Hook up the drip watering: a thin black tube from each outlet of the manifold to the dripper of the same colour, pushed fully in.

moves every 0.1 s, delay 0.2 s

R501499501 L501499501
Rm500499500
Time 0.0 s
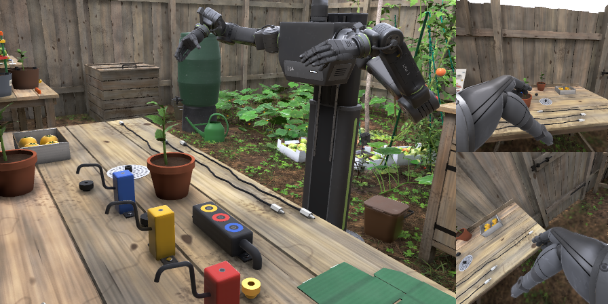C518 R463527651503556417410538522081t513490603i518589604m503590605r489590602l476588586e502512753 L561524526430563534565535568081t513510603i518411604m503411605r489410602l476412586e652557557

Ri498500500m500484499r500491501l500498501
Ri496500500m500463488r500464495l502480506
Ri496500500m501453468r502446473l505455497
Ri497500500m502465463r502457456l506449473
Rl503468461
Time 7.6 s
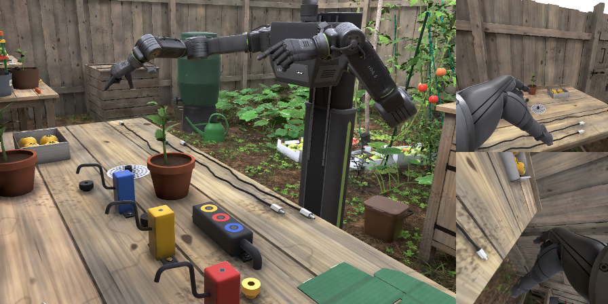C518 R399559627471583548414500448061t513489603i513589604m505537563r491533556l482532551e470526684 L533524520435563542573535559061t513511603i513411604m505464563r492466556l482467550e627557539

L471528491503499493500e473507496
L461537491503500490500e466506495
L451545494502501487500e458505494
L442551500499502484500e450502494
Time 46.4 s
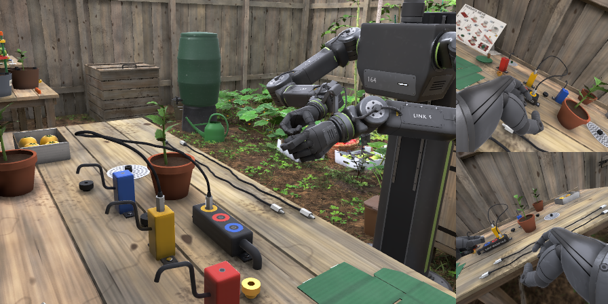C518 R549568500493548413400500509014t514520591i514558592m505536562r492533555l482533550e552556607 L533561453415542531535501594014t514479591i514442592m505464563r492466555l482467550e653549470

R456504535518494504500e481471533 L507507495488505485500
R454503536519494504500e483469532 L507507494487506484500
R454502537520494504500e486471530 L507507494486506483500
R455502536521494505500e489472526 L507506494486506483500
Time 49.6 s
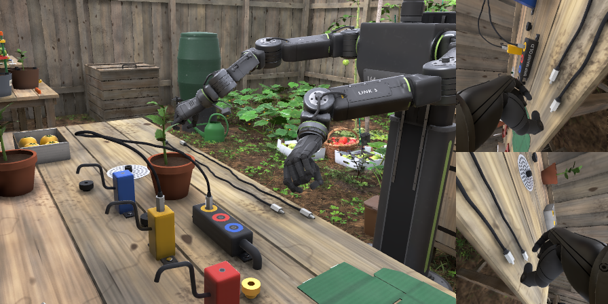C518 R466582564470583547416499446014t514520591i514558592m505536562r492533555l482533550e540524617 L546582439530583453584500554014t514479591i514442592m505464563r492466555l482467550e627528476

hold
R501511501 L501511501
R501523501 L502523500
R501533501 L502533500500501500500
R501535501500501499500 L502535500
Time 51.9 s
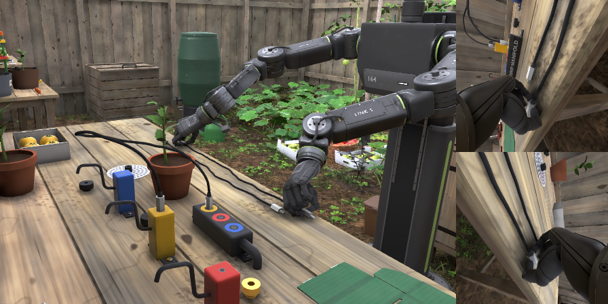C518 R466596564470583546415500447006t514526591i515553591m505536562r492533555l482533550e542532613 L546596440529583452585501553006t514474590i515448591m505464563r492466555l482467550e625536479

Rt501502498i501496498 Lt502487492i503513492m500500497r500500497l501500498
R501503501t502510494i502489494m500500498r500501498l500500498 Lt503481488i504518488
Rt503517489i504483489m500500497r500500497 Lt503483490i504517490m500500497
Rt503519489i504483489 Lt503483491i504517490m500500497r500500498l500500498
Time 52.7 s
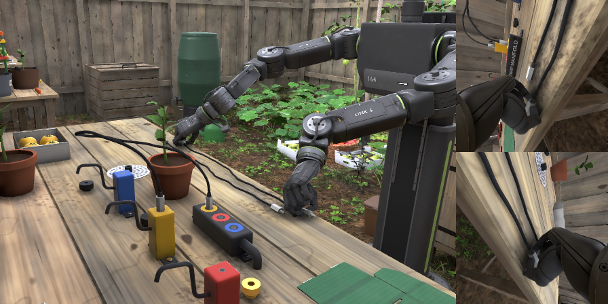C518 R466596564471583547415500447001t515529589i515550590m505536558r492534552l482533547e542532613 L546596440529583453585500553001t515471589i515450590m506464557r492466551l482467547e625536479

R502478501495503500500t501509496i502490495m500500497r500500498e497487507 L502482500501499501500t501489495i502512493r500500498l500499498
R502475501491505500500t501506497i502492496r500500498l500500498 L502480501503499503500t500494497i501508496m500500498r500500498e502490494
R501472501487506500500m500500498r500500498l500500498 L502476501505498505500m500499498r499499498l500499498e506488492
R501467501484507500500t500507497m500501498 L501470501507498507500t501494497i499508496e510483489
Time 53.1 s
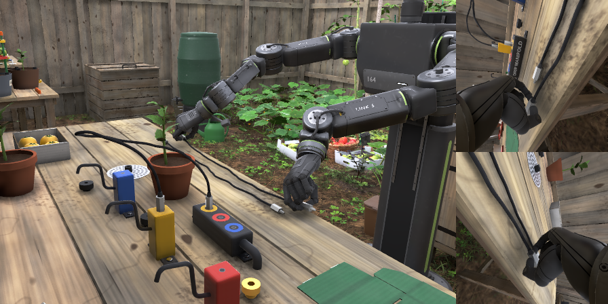C518 R466591564471585545414499448001t515529589i515549591m505536555r492534550l483534545e541529615 L546592440529583453585500553001t515471589i518451591m506464554r492466549l482466544e626534478

R501464501481509500500 L501464501509497509500m500499499
R502463501481509500500t500509496i500490495r499501499l500501500 L501459501511497511500
R502461500480509500500t501509496m500501499 L501456502511496512500t501491497i501509496r500498500
R503461499481509500500 L501454502511496512500t502489496i501510495
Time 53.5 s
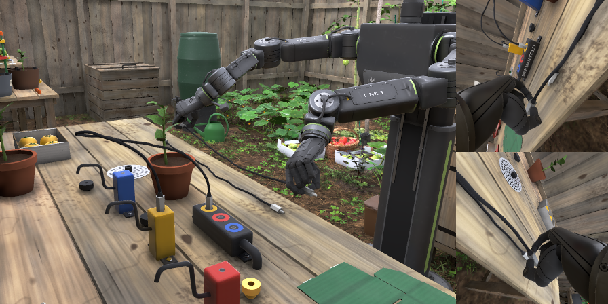C518 R466580564475592530410490457002t514528590i517549591m505537553r492534548l482534543e539524622 L545582440523589461583503556003t514472590i516451591m506462552r491465547l482465543e629529474

R503460499480509500500r500501500l500501499 L501453502511496512500
R502460499481509500500 L500452502512496512500t501490496i500509495
R502459500481509500500e501489514 L500452503512497511500
R503458499481509500500e501486513 L500451503511497511500
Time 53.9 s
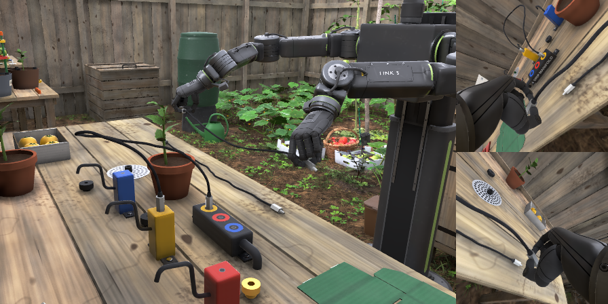C518 R467567563477597511406482470003t514528590i515549591m505538552r492535547l482535543e539521629 L545567441511596474580507560002t515471590i518451591m506462552r491464547l482465543e635524470

R503456499480509500500r500501499 L500451503510497511500
R503456499480509499500 L500452502510497511500
R503454498481509500500 L500453503509497510500
R503454498481509500500 L500455503509497509500
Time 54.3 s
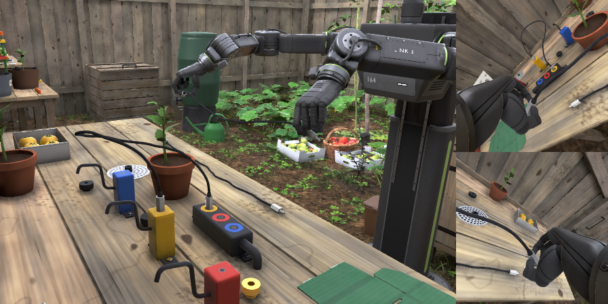C518 R468553562478597492404477485003t514528590i515549591m505538552r492536547l482535542e539517634 L544551442499599486576510564003t515472590i515451591m506462552r491464547l482465543e638519467

R503455498483508500500 L500460503507497507500e500484501
R503460499485506500500 L500467502506498506500e500484501
R502470499490505500500 L501476502504499504500e500488501
R502482500494503500500 L501486501e498494501
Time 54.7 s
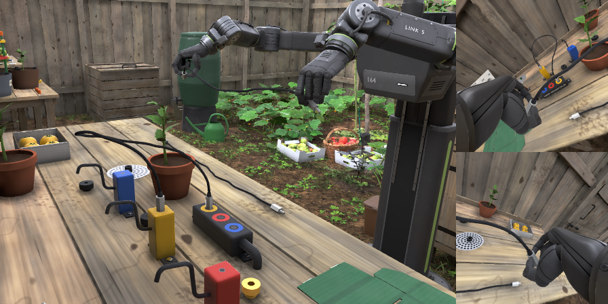C518 R468538560477594474403476500003t514528590i515549591m505538552r492536547l482535542e540513637 L543537443489599496573511568003t515472590i515451591m506462552r491464547l482465543e639514467

Le497501502
hold
hold
hold
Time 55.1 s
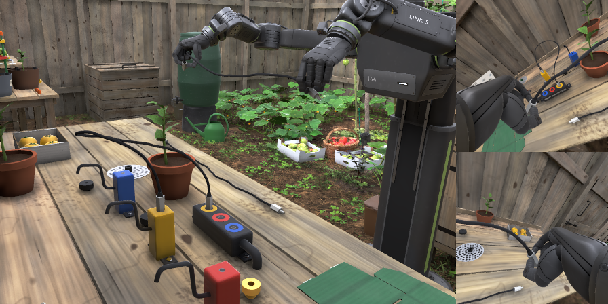C518 R468532560476592468403476505003t514528590i515549591m505538552r492536547l482535542e540511638 L543532444487599498572511568003t515472590i515451591m506462552r491464547l482465543e639511467

hold
hold
R502500500
hold
hold
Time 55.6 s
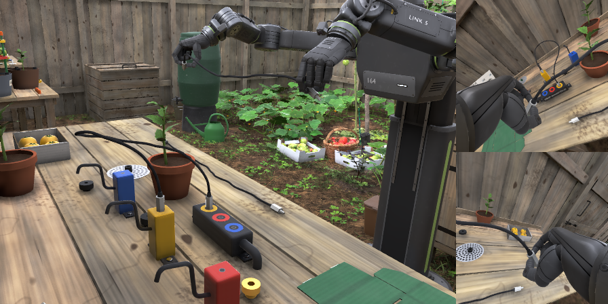C518 R468532560476592468403476505003t514528590i515549591m505538552r492536547l482535542e540512638 L543532444487599498572511568003t515472590i515451591m506462552r491464547l482465543e639511467

R502499500
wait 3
B500502500
B502506498
B504513496
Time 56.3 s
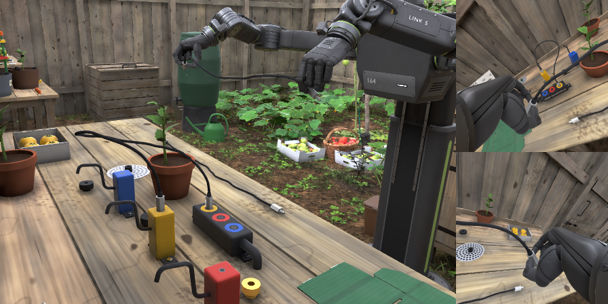C518 R469532560476592468403476505003t514528590i515549591m505538552r492536547l482535542e540512638 L543532444487599498572511568003t515472590i515451591m506462552r491464547l482465543e639511467

B505520494
B507528492
B509534491
B510540489
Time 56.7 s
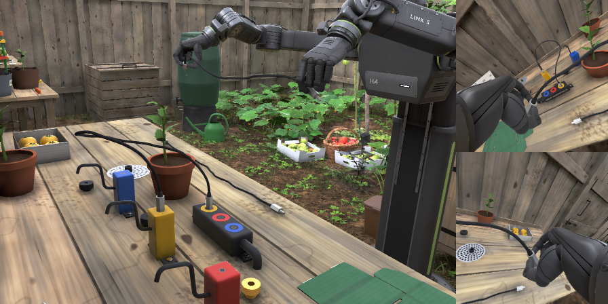C518 R469533557476591468403476506003t514528590i515549591m505538552r492536547l482535542e542512634 L543532441487599498573511567003t515472590i515451591m506462552r491464547l482465543e639511462

B512545487
B513551485
B515555484
B516559483
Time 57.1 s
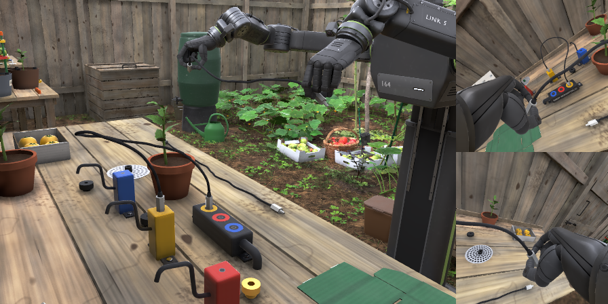C518 R474532547475591469403476509003t514528590i515549591m505538552r492536547l482535542e549512621 L544532427487599499575511565003t515472590i515451591m506462552r491464547l482465543e641511447

L502500499 B517563482
B517566481
B518568481
B519569481
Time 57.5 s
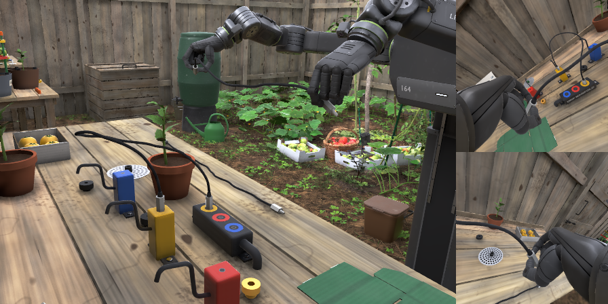C518 R480532531473592470404476514003t514528590i515549591m505538552r492536547l482535542e558512602 L543532409487599499578511561003t515472590i515451591m506462552r491464547l482465543e641511423

B519570480
B519570480
B519570480
B518568480
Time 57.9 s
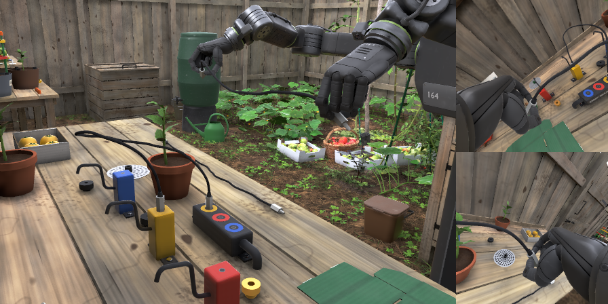C518 R486532512471592472405476520003t514528590i515549591m505538552r492536547l482535542e568512578 L542532386487599500582511556003t515472590i515451591m506462552r491464547l482465543e640511394

B518566481
B517563482
B516560483
B515556484
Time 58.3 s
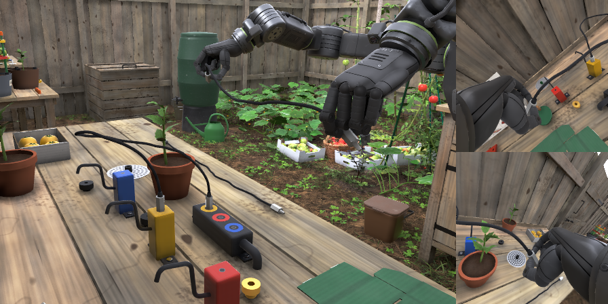C518 R490532493470592474406476525003t514528590i515549591m505538552r492536547l482535542e577512554 L539532364487599501585511551003t515472590i515451591m506462552r491464547l482465543e637511366

B514551485
B512546487
B510540489
B509534490
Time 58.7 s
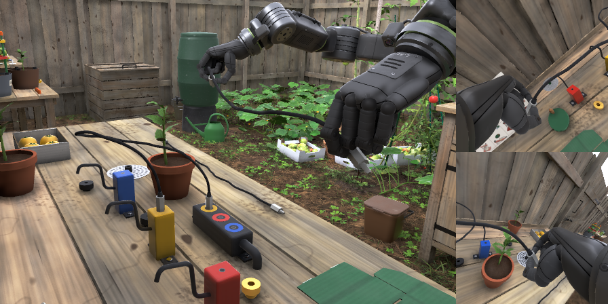C518 R493532477468592475408476530003t514528590i515549591m505538552r492536547l482535542e582512534 L535532345487599502588511547003t515472590i515451591m506462552r491464547l482465543e634511344

B507528492
B505522494
B503514496
B502507498
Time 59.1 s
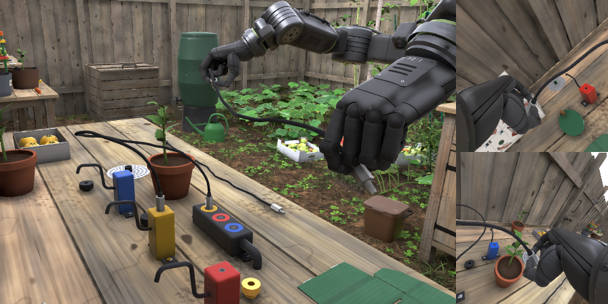C518 R495532467468592476409476533003t514528590i515549591m505538552r492536547l482535542e586512522 L533532334487599502589511544003t515472590i515451591m506462552r491464547l482465543e631511329

hold
hold
hold
hold
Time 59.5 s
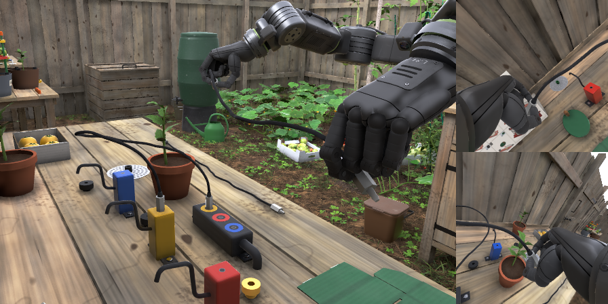C518 R495532464467592476409476533003t514528590i515549591m505538552r492536547l482535542e586512518 L532532331487599502589511544003t515472590i515451591m506462552r491464547l482465543e631511326

Rt501509497i502490494
hold
hold
hold
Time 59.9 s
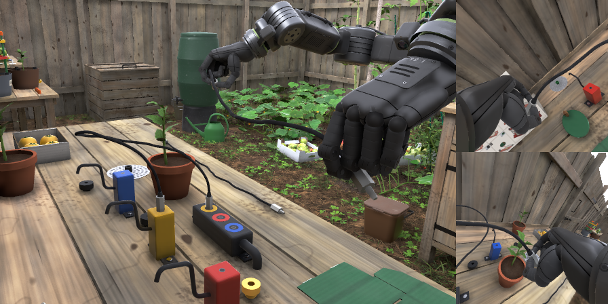C518 R495532465467592476409476533003t514528590i515549591m505538552r492536547l482535542e586512518 L532532332487599502589511544003t515472590i515451591m506462552r491464547l482465543e631511326

hold
R502500499 L501500500
R503506493498502501500 L496503501502498502500
R504514485495504501500 L491508503505495504500
R504524476492508499500 L485513506509492506500
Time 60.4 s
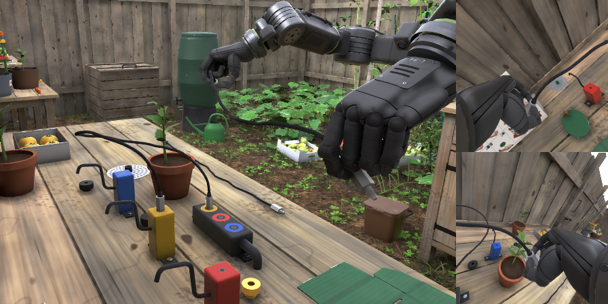C518 R495532465467592476409476533003t514528591i515549591m505538552r492536547l482535542e586512518 L532532332487599502589511544003t515472590i515451591m506462552r491464547l482465543e631511326

R505530469491510496500 L480517507512490506500
R506534466491513494500 L478519508514489505500
R507534465492514492500 L478520509516488504500
R507534466492515492500 L479521510517488503500t500488494i502511494
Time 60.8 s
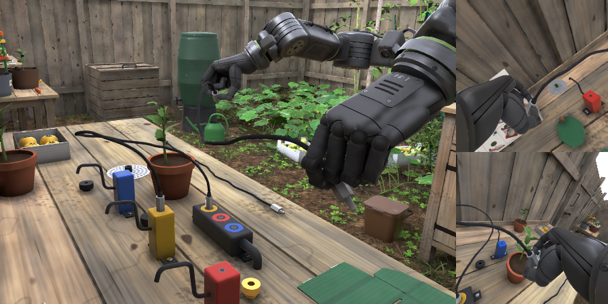C518 R496539458467590472411480542003t514528591i515549591m505538552r492536547l482535542e585515515 L527536333481598509585511551003t515472590i515451591m506462552r491464547l482465543e628514328

R507534466493515492500e489505463 L480520510517488503500t500489494
R507533467493516494500e490501462 L481521510516488503500t500491495i502509495
R507532468493517497500e492501463 L482520511516487503500t501490495i502511494
R507530469492517501500t502512494i503489493e495508467 L482520512516487504500t501491496i502510495
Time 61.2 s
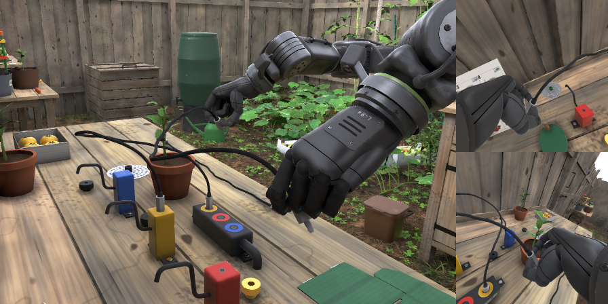C518 R498551446470590469418493557003t514528591i515549591m505538552r492536547l482535542e581520504 L519543337475594525577503564002t514471590i515451591m506462552r491464547l482465543e623518334

R507529472491516504500t502510496i502491495 L483520512515487506500t501489494i502511493
R506525475490513508500 L484520512514487508500t501491496i502510495
R505521479490511511500 L486520512513488510500t501490495i501510494
R505516483490509513500 L488518512511489513500t502491496
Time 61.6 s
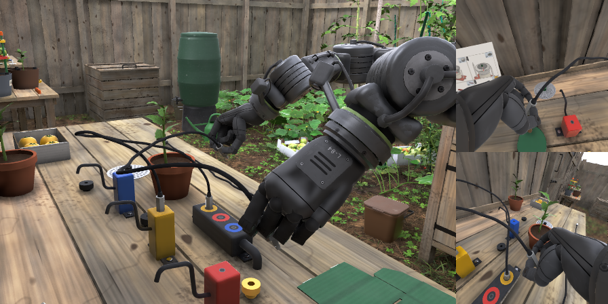C518 R500562435465588467431500572003t515528591i515549591m505538552r492536547l482535542e579521493 L512550341467587538567493574002t514471590i516451591m506462552r491464547l482465543e618521341

R504513486491508515500 L490516511508490516500
R504512488491506516500 L492514510506491518500
R504511489491505516500 L494513510505493519500
R503510490490505516500 L495513510505494520500
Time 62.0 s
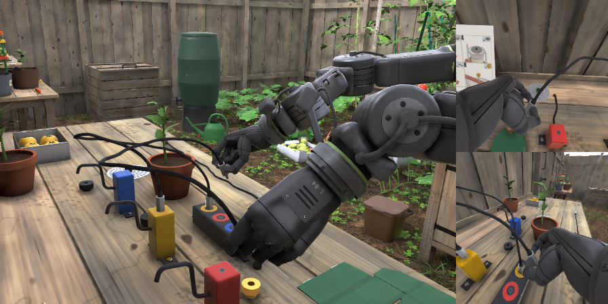C518 R500568429449578463440500580003t515528591i517549591m505538552r492536547l482535542e579527489 L506556344450576543557491582002t514472590i515451591m506462552r491464547l482465543e618527342

R503509490490505516500e503515492 L495512510505495520500
R503508491490504515500 L496511510505496518500t501490495
R503509491491503514500 L497510510505497516500
R503508490494502511500e505520489 L499509509505498512500
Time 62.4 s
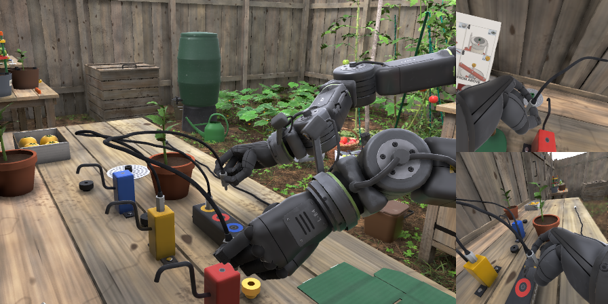C518 R501571425434563458445498584003t515528591i517549591m505538552r492536547l482535542e580533488 L503560347432560542552499586002t514472590i515451591m506462552r491464547l482465543e621536341

R503508491496502508500e505520488 L499506507504499508500
R502505494498501505500 L500503504503499504500t501491496e498504505
hold
hold
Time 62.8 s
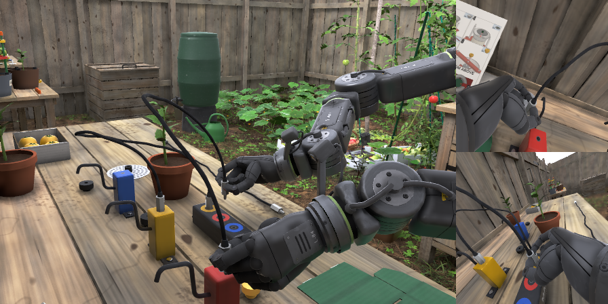C518 R501574422425549456448498586003t515528591i517549591m505538552r492536547l482535542e581539485 L501563350423547543549502587002t514472590i515451591m506462552r491464547l482465543e622543343

hold
hold
hold
hold
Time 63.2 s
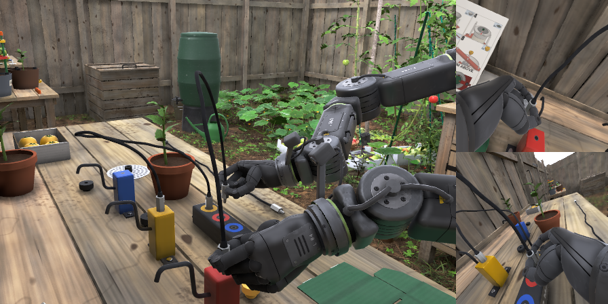C518 R501575421424547456449498586003t515528591i517549591m505538552r492536547l482535542e581540484 L501563351422545543549501587002t514472590i515451591m506462552r491464547l482465543e622543343

hold
R500498501
hold
hold
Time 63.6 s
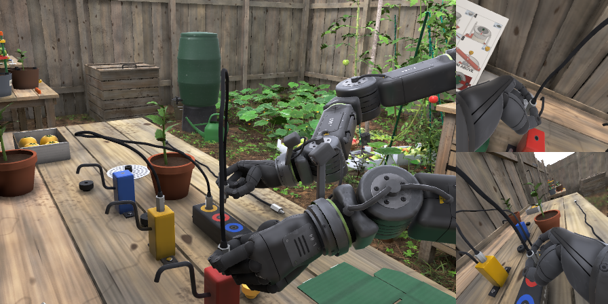C518 R501575421424547456449498586003t515528591i517549591m505538552r492536547l482535542e581540484 L501563351422545543549502587003t514472590i515451591m506462552r491464547l482465543e622543343

hold
hold
hold
hold
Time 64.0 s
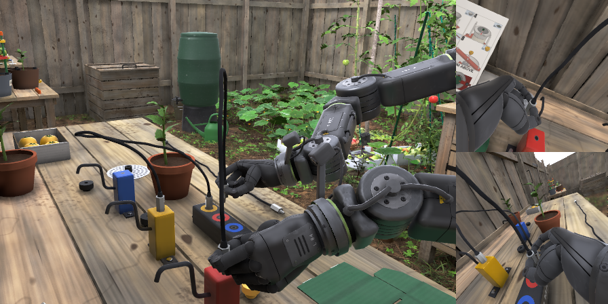C518 R501574421424547456449498586003t515528591i517549591m505538552r492536547l482535542e581540484 L501563351422545543549502587002t514472590i515451591m506462552r491464547l482465543e622543343

hold
hold
hold
hold
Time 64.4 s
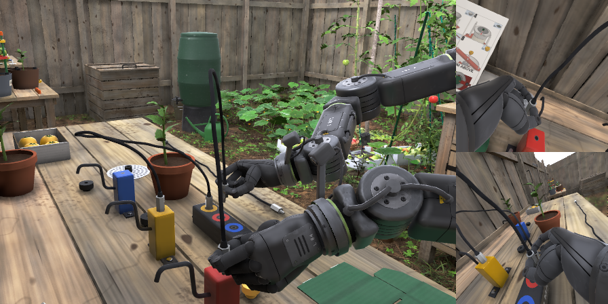C518 R501574421424547456449498586003t515528591i517549591m505538552r492536547l482535542e581540484 L501563351422545543549502587002t514472590i515451591m506462552r491464547l482465543e622543343

hold
L501501508
L501503515
L500504521
L500504523
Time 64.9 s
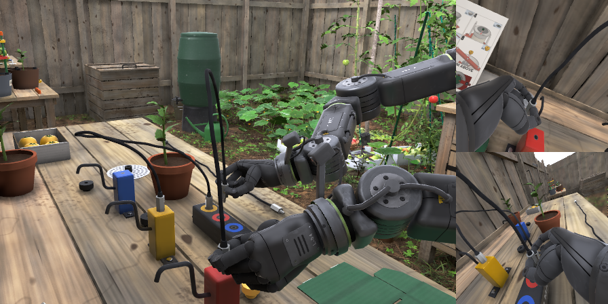C518 R501574421424547456449498586003t515528591i517549591m505538552r492536547l482535542e581540484 L501564352422545543549502587002t514472590i515451591m506462552r491464547l482465543e621544344

L500506521
L501508516
L501509509
L501507504
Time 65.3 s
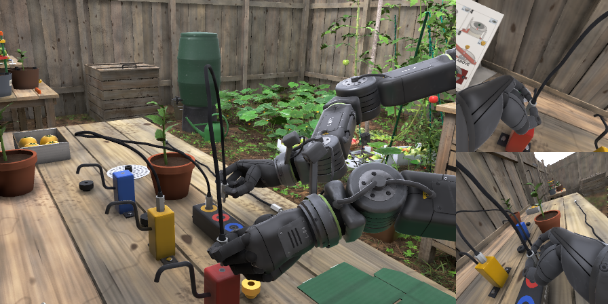C518 R501574421424547456449498586003t515528591i517549591m505538552r492536547l482535542e581540484 L500566359422545543549502587002t514472590i515451591m506462552r491464547l482465543e621545346

L502506501
L502505501
L502504500499500502500
L501504500499500504500
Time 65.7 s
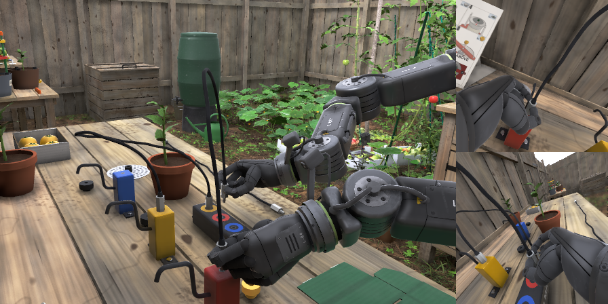C518 R501574421424547456449498586003t515528591i517549591m505538552r492536547l482535542e581540484 L500568360422545543549502587002t514472590i515451591m506462552r491464547l482465543e620547348

L501504501499500504500
L501504503t501488494i502511493
Lt501486493i502513492
L502503503t501484492i502515491
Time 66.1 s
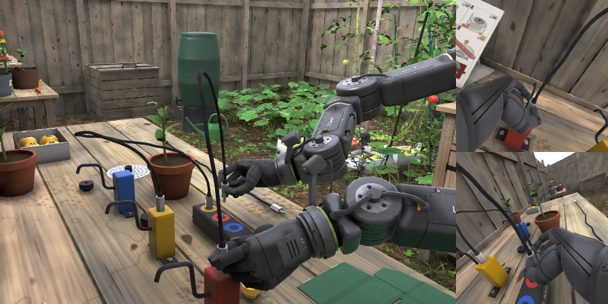C518 R501574421424547456449498586003t515528591i517549591m505538552r492536547l482535542e581540484 L500569360420543542549504587003t515472590i516451591m506462552r491464547l482465543e621549349

L503502500t502483490i500516489
R501500500 L503502498t502481489i501518488
L501503498t503481489i503519486
L500503499
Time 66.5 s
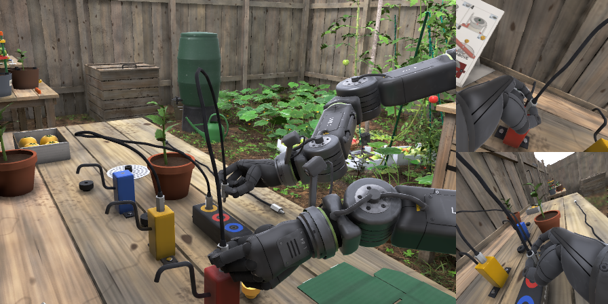C518 R501574421424547456449498586003t515528591i517549591m505538552r492536547l482535542e581540484 L501570361420542542549505587002t514471589i516451591m506462552r491464547l482465543e621549350

hold
L501503501
hold
hold
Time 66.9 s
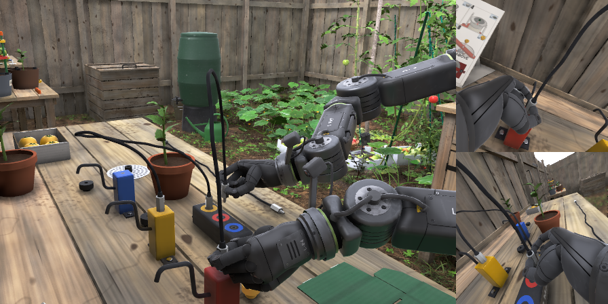C518 R501574421424547456449498586003t515528591i517549591m505538552r492536547l482535542e581540484 L500570360420542542549505587001t515471589i516451591m506462552r491464547l482465543e621549350

hold
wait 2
L501502499501500499500
Rt502510495 L501502498503500499500
L500501500
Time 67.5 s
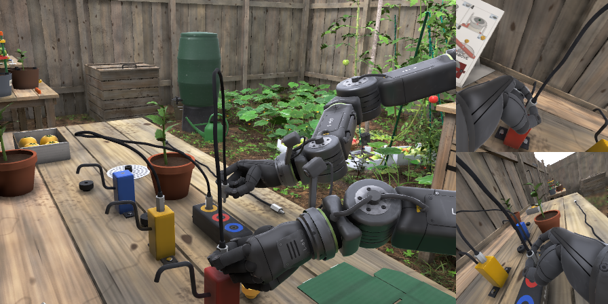C518 R501575421424547456449498586003t515528591i517549591m505538552r492536547l482535542e581540484 L500570360420542542549505587001t515471589i516451591m506462552r491464547l482465543e621549350

L501502502
L502502503
L503503502
L504503501
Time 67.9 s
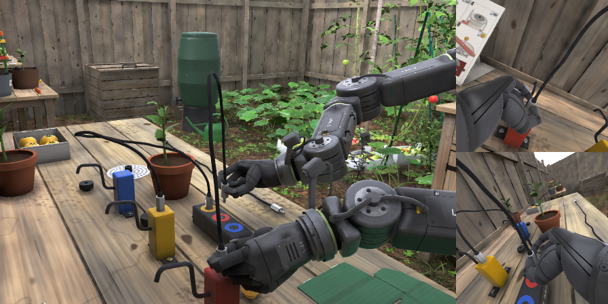C518 R501575421424547456449498586003t516528591i517549591m505538552r492536547l482535542e581540484 L500570360420542543549502587001t515470589i516451591m506462552r491464547l482465543e621549350

L503503499t503482490i504520485
L502503499
L500503499
L500503501e497497503
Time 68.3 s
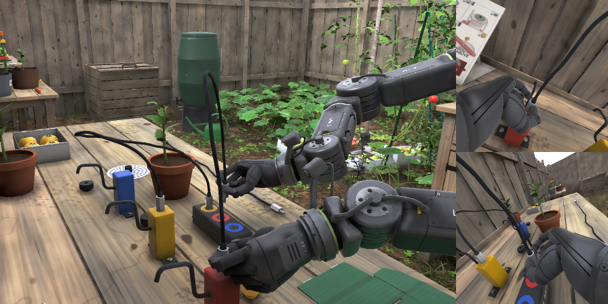C518 R501574421424547456449498586003t516528591i517549591m505538552r492536547l482535542e581540484 L501570360420542543549502587001t515470589i516451592m506462552r491464547l482465543e621550349

L501503502e498497503
hold
hold
hold
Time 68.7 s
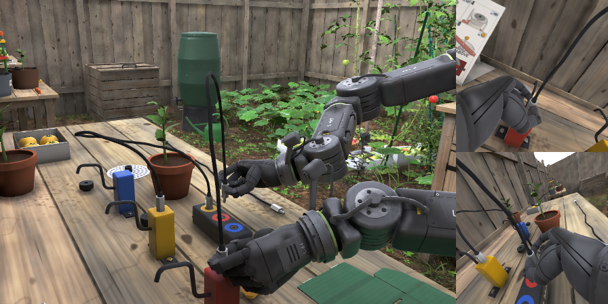C518 R501574421424547456449498586003t516528591i517549591m505538552r492536547l482535542e581540484 L500571360420542543549502587001t515471589i516451591m506462552r491464547l482465543e621549349

hold
L501502501t501490496i502511493
L502501501t501500500i500501500
Lt500501500i500499500
L501500500t500502500i500499500
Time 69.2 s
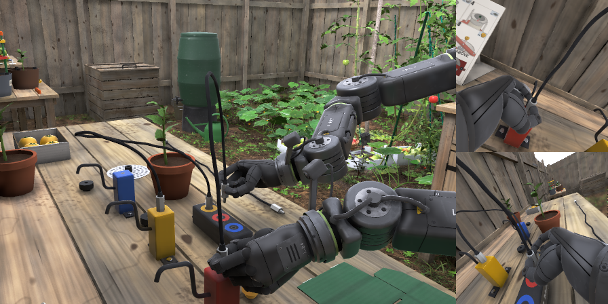C518 R501575421424547456449498586003t516528591i517549591m505538552r492536547l482535542e582540484 L500571360420542543549502587002t515471589i516451591m506462552r491464547l482465543e621549349

L501494500501500500500t499502500i500499500
L502488499t500503500i500498500
L503484499501500500500t499505501i499495499m500501504r500502502l500501503
L503484498m500500505r500501502
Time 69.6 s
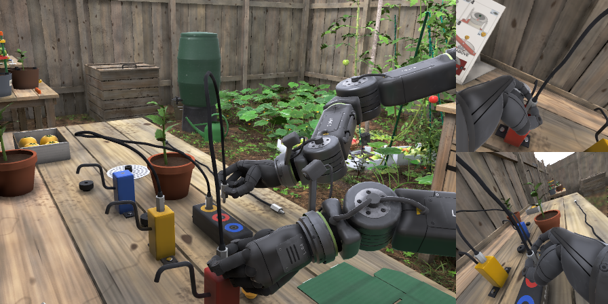C518 R501575421424547456449498586003t516528591i517549591m505538552r492536547l482535542e582540484 L500571360420542544549502587005t516473590i515449592m506462552r491464547l482465543e621549349

L502489498501500499500t499502501i499497500m500500506r500502505l500502505
L502494499m500500505r500500504
Lm500500504r500501503l500500502
Lm500501503r500500502l501500501
